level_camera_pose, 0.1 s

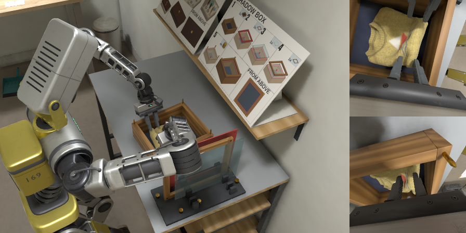R -30 1062 871, -20 92 33, -86 0 -52, 26. L -89 1061 970, 20 92 -34, -85 0 -52, 26. Base. Camera 1945, 0 72 70, 100 0 0
R493766468480592533414500448026 L478765493520592466415500448026 B500500500

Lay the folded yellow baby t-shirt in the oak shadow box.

R493760468 L478760493520592466415500448026
